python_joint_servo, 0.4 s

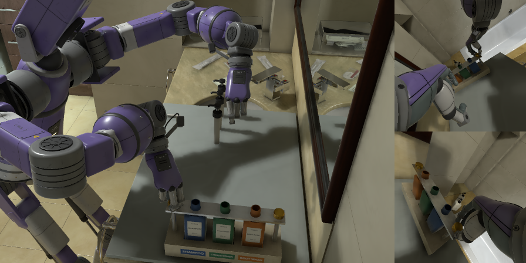R joints 127 22 -104 117 67 -104 135, 468 -64 176, 1 0 -100, 74 -67 1, 19, tips 12 29 124, 24 64 125, 6 63 125, -11 43 56. L joints 130 60 -93 95 119 -67 -38, 519 204 277, 0 1 -100, -35 94 1, 32, tips 16 -15 109, 16 -79 109, 6 -44 74, -10 -40 66. Torso joints 412. Base. Camera 826 -669 921, -34 72 -60, 90 43 0
right.servo_j([2.210, 0.391, -1.815, 2.039, 1.161, -1.814, 2.363])
right.gripper.move(0.019)
right.move_thumb(0.012, 0.029, 0.124)
right.move_index(0.024, 0.064, 0.125)
right.move_middle(0.006, 0.063, 0.125)
right.move_ring(-0.011, 0.043, 0.056)
left.servo_j([2.271, 1.041, -1.623, 1.650, 2.069, -1.175, -0.655])
left.gripper.move(0.032)
left.move_thumb(0.016, -0.015, 0.109)
left.move_index(0.016, -0.079, 0.109)
left.move_middle(0.006, -0.044, 0.074)
left.move_ring(-0.010, -0.040, 0.066)
torso.move(0.412)
base.move(0.000, 0.000, 0.000)

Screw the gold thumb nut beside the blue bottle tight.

right.servo_j([2.278, 0.396, -1.882, 2.065, 1.170, -1.727, 2.330])
right.gripper.move(0.021)
right.move_middle(0.006, 0.065, 0.125)
left.servo_j([2.272, 1.041, -1.622, 1.651, 2.069, -1.176, -0.654])
left.move_index(0.015, -0.079, 0.109)
left.move_ring(-0.010, -0.040, 0.065)
